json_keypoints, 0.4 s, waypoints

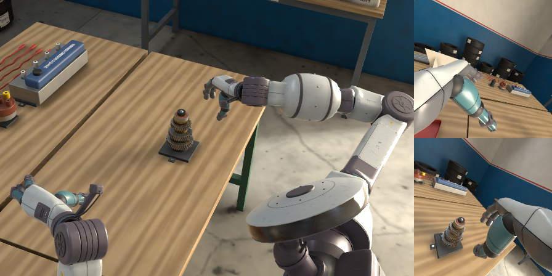R 506 -661 252, 25 -23 -94, 61 -72 34, 70, tips 22 13 153, 34 103 155, 9 103 155. L 727 11 395, 19 -83 -53, -98 -13 -15, 119, tips 21 14 152, 30 -130 154, 6 -130 154. Camera 215 795 1293, 16 -76 -62, -96 -26 7
{"right": {"points": [475.8, -633.2, 364.4, 479.2, -629.1, 236.5, 533.5, -693.4, 267.2], "thumb": [21.6, 13.2, 153.1], "index": [33.9, 102.9, 154.6], "middle": [9.4, 103.5, 154.8]}, "left": {"points": [703.4, 110.2, 459.0, 658.7, 1.9, 384.9, 794.9, 20.4, 406.0], "thumb": [21.3, 13.5, 151.9], "index": [29.9, -129.6, 153.6], "middle": [5.8, -130.1, 154.5]}}

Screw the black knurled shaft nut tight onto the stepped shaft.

{"right": {"points": [441.9, -624.3, 364.4, 450.6, -624.1, 236.5, 503.7, -687.7, 271.7], "thumb": [21.8, 13.0, 153.1], "index": [33.9, 103.7, 154.6], "middle": [9.4, 103.7, 154.8]}, "left": {"points": [703.9, 110.1, 458.6, 659.3, 1.8, 384.4, 795.4, 20.4, 405.5]}}
